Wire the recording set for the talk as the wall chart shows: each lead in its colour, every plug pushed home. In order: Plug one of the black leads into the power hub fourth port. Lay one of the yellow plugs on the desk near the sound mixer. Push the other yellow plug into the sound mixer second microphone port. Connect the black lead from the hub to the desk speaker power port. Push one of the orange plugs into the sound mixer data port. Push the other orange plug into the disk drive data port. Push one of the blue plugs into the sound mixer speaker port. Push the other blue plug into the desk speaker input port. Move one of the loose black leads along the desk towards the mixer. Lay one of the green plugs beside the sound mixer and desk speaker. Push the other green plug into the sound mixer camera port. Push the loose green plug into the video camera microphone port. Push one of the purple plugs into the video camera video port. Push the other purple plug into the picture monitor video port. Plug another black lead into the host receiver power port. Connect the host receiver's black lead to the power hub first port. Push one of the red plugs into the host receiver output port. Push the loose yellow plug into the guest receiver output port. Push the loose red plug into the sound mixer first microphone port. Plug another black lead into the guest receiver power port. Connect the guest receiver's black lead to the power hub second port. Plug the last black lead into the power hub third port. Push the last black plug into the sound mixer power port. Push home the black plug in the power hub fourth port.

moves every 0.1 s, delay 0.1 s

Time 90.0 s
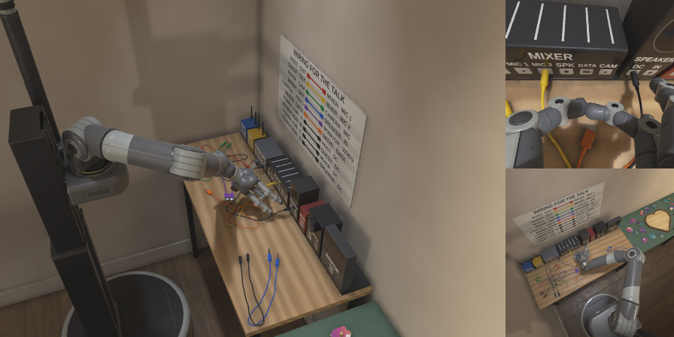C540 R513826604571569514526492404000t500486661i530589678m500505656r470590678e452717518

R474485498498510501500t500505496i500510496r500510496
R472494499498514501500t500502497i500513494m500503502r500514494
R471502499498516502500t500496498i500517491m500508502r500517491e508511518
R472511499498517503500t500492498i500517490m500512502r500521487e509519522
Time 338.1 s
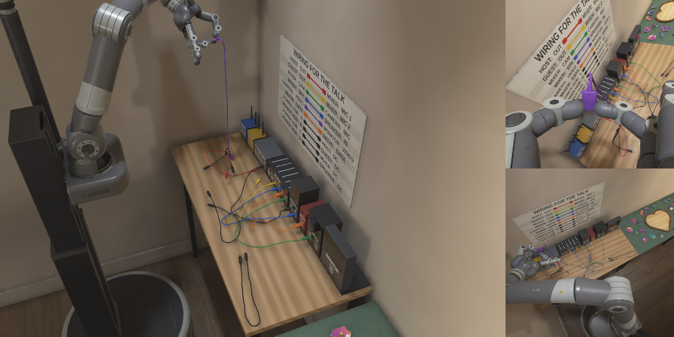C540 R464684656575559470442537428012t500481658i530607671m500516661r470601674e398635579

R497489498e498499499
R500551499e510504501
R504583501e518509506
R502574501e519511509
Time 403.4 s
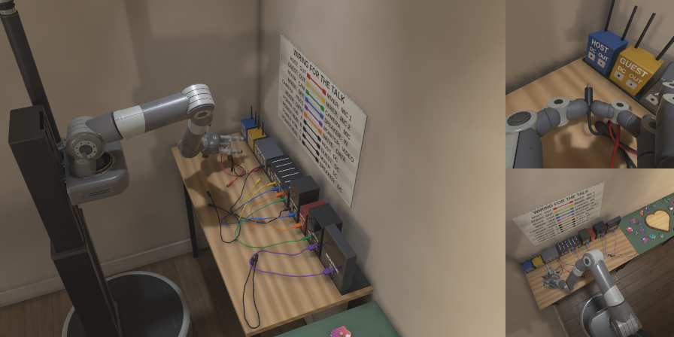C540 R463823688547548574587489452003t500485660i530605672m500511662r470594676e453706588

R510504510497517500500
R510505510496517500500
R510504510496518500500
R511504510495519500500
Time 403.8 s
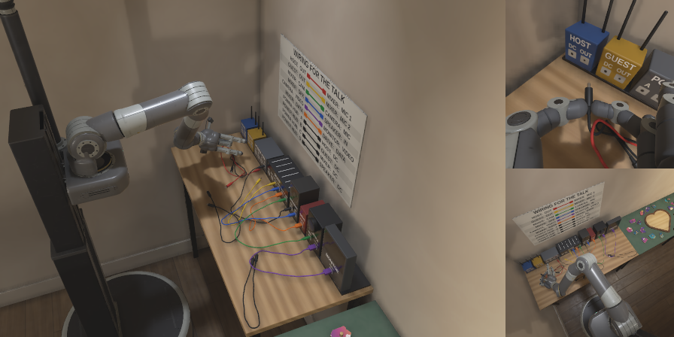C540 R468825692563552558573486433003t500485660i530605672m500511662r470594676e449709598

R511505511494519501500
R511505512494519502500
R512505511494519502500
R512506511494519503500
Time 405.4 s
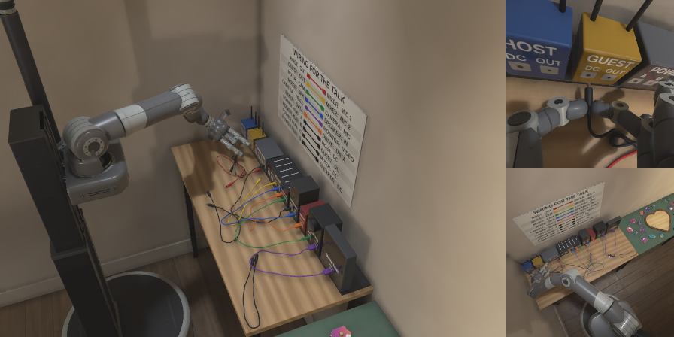C540 R482834701575566503528472408003t500485660i530602674m500511662r470591677e433726623

R508501501500497501500e506503493
R507500502r500501499
R506500502
R506500502
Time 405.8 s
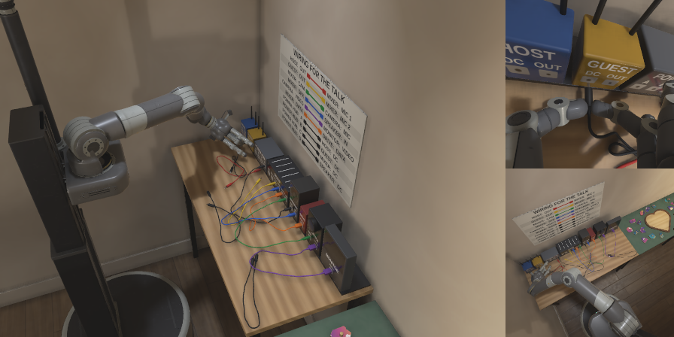C540 R485834702574567505531473409003t500485660i530607671m500512662r470593677e435727621

R505500501
Ri500501499m500483490r500501500
Rt500513492m500480488
Rt500515490m500478485
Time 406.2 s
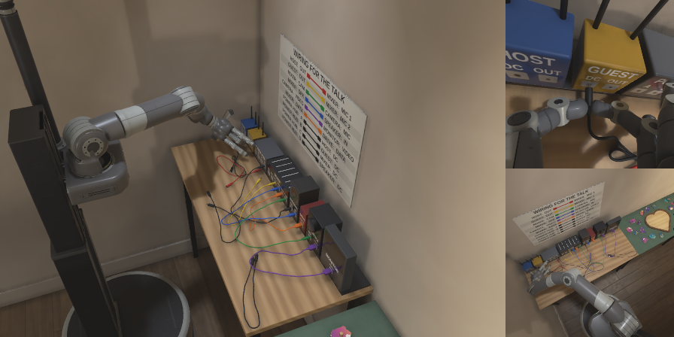C540 R486834703574567505531473409003t500485660i530607671m500512662r470594676e435727621

Rt500516489m500476483
Rt500519487m500472480
R503499501500502500500m500471479
R504499501500503500500
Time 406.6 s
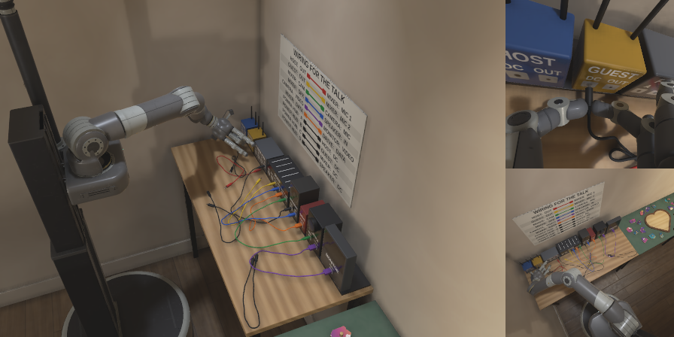C540 R486834703574567505530473409003t500485660i530603673m500512662r470595676e434728622

R505499500
R507499499
R508499498
hold
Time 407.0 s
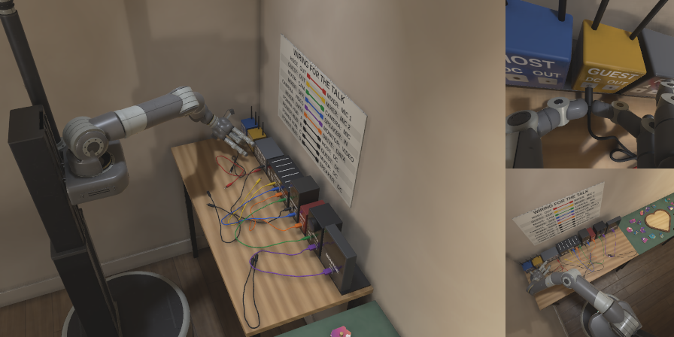C540 R487834703574567504529473408003t500485660i530603673m500512662r470595676e434728622

R507500500500501499500
R507500501
R507499501
R508498501
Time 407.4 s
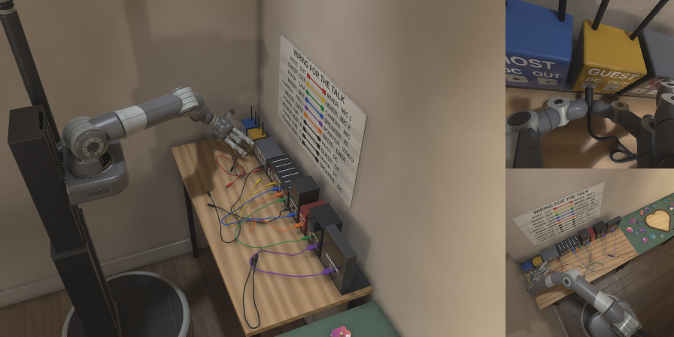C540 R487834703574567503529473408004t500485660i530603673m500512662r470595676e434728622

R509498500
R510498499500501499500
R511499499500502499500
R510501500500503500500
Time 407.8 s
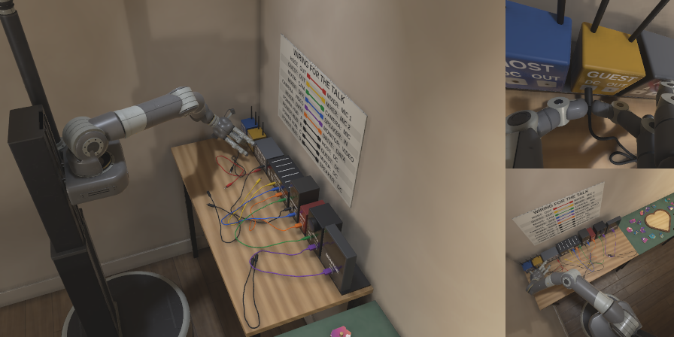C540 R488834703574567503528473408003t500485659i530603673m500512662r470595676e434728622

R510500501500504500500
R508499501
R504499500
R503499500
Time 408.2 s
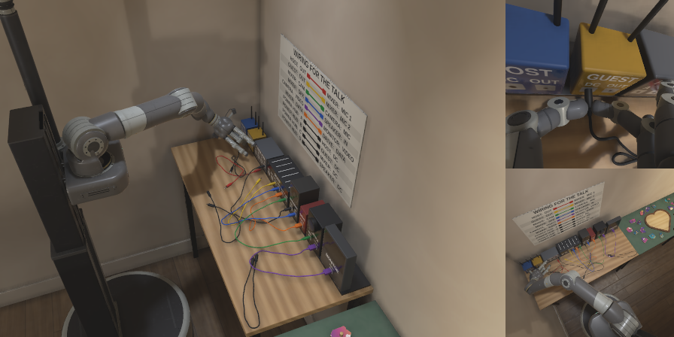C540 R488834703574567500525472407004t500485659i530604673m500512662r470595676e432730624

R503499500
R503499500
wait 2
R501499500
R500499500t500514491i500502499m500476484
Rt500505497i500501499m500491495
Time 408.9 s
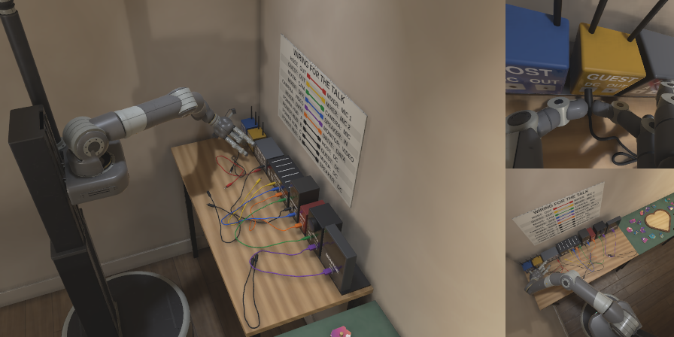C540 R488834703574567500524472407003t500485659i530604673m500512662r470595676e432730624

Rt500499500i500501500m500501500
Rt500498500m500502500
R500500500t500496500i500499501m500504500
Rt500495500i500499501m500505500
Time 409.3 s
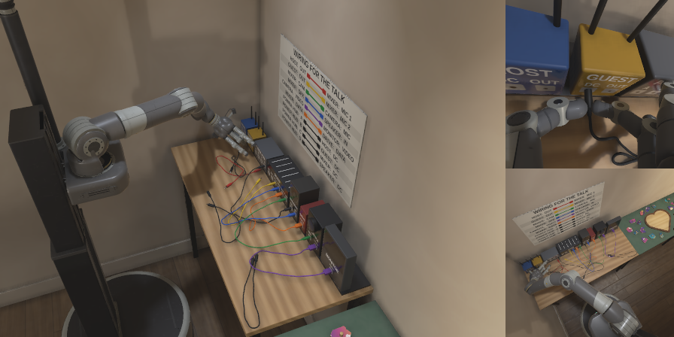C540 R488834703574567500524473407006t500484659i530604673m500513662r470595676e432730624

Rt500495499i500509494m500506499r500514493
Rt500497499i500513491r500520489
Rt500499499i500517487m500502499r500522486
Ri500511491m500500499r500515489
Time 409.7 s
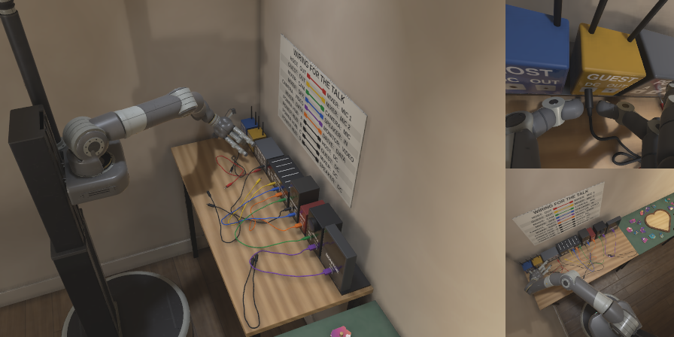C540 R488834703574567500524473407016t500479659i530613667m500519661r470610668e432730624

Ri500509492r500511492
Ri500508493r500507495
Ri500508493
Ri500505496r500501499
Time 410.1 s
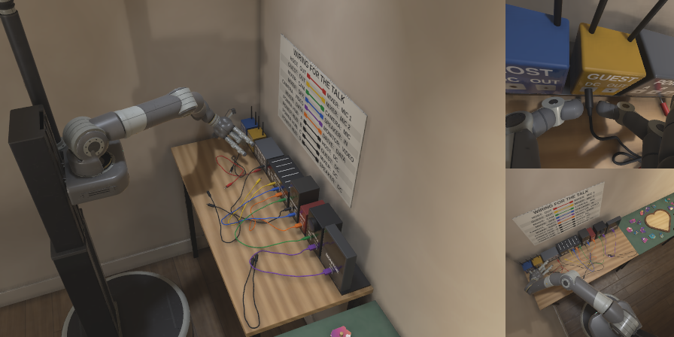C540 R488834703574567500524473407016t500479658i530622660m500518660r470624658e432730624

Ri500504497r500501499
R499498499
R496490498501501501500i500501499r500503497
R492481496503502503500
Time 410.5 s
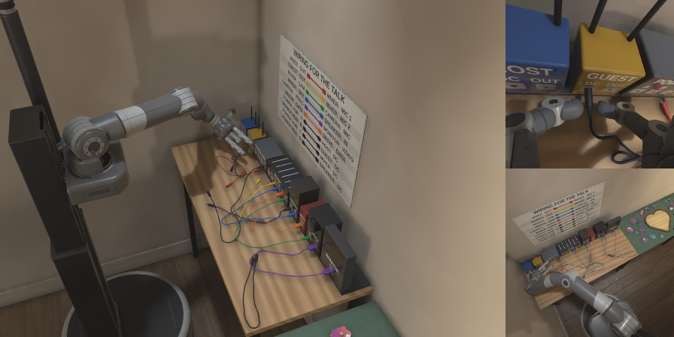C540 R487833703574567500524473407016t500479658i530624658m500518660r470623659e433728623

R483473492506504510500
R476471489510506515500
R479478490509506514500e519474473
R486489493507504511500
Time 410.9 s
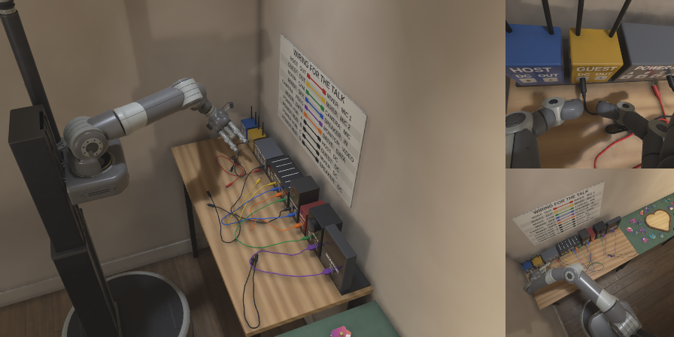C540 R480822700564577504521487403016t500479658i530623658m500518660r470622659e439716616

R493496497503503507500
hold
R499500501500500501500
hold
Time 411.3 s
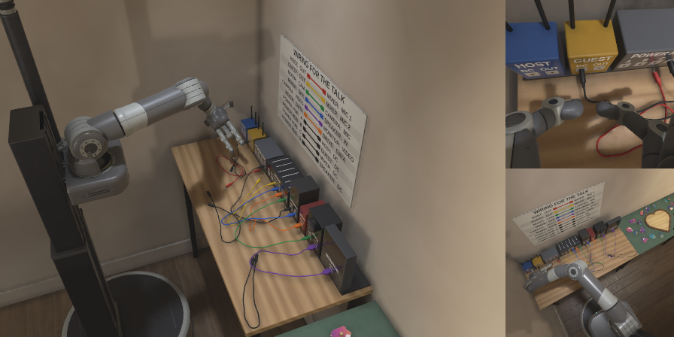C540 R477821699557582505519493402016t500479658i530623658m500518660r470622659e442713611

hold
hold
Rt500492508m500508507
Rt500473518m500530518
R500500499t500447520m500549519
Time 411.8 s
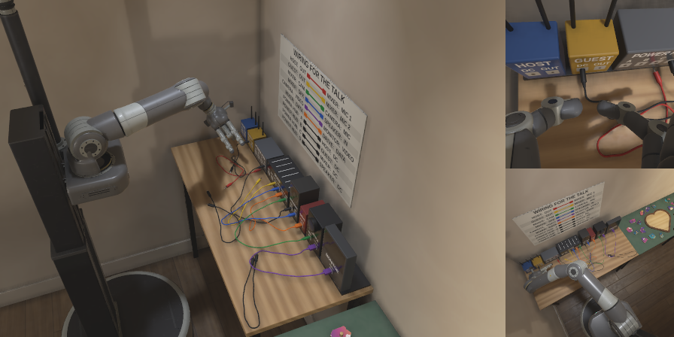C540 R477821699557582505519493402024t500476662i530623658m500523665r470622659e442713611

Rt500440511m500556510
hold
Rt500476497m500525497
Rt500488496
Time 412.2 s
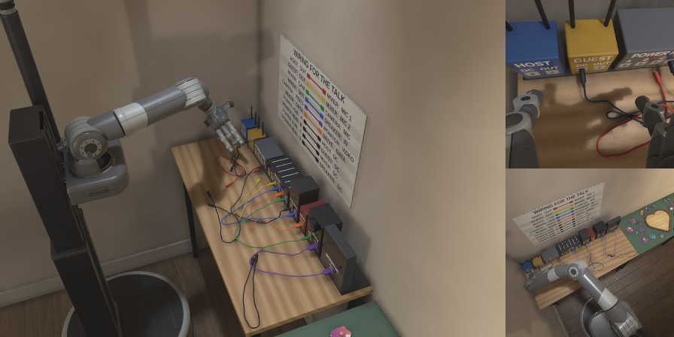C540 R477821699557582505519493402148t500413678i530623658m500585680r470622659e442713611

hold
Rt500500498m500497499r500503498
Rt500510499m500488500
Rt500511500
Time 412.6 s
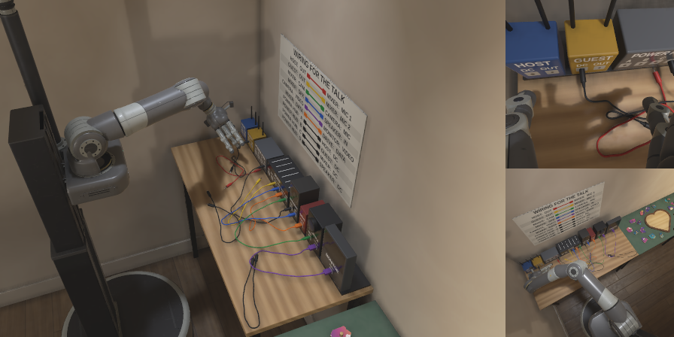C540 R477821699557582505519493402152t500411676i530623658m500587679r470623658e442713611

Rt500511499m500490499
Rt500508499m500490499
Rt500507500m500489500
Rt500506500m500488500
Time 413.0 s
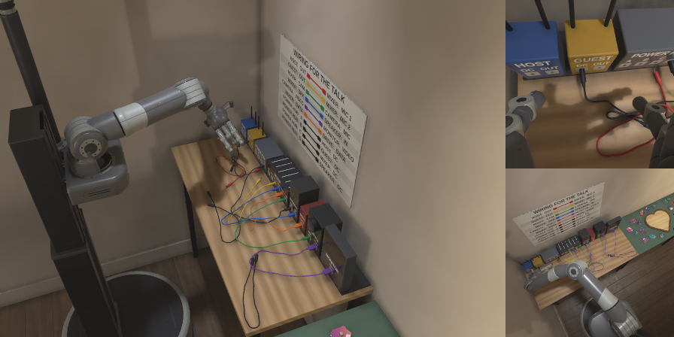C540 R477821699557582505519493402125t500424676i530623658m500572678r470625657e442713611

Rt500506500m500488500
Rt500507500m500488500
Rt500508500m500488500
Rt500508500m500488500
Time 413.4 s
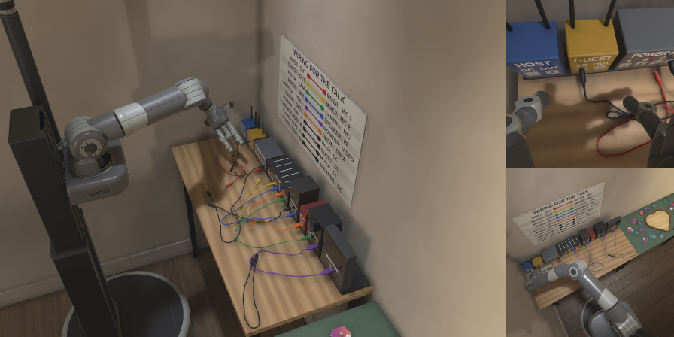C540 R477821699557582505519493402104t500431676i530623658m500558678r470625657e442713611

Rt500509500m500488500
Rt500509500m500488500
Rt500510500m500488500
Rt500510500m500488500
